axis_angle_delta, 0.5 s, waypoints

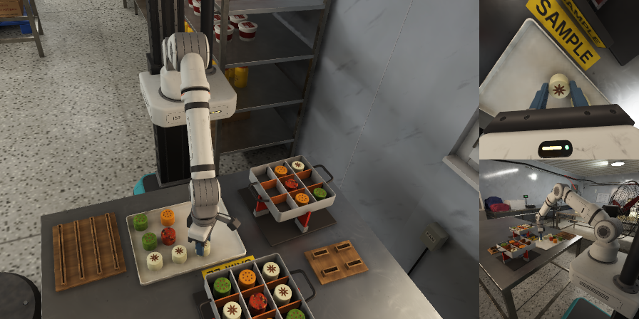R 708 -97 39, 0 0 -100, 78 -63 0, 41. Base. Camera 1299 -291 933, -67 32 -67, 36 93 8

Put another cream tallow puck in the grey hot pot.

position: 0.0 0.0 0.1; gripper: 3.0
base: 0.0 0.0 0.0
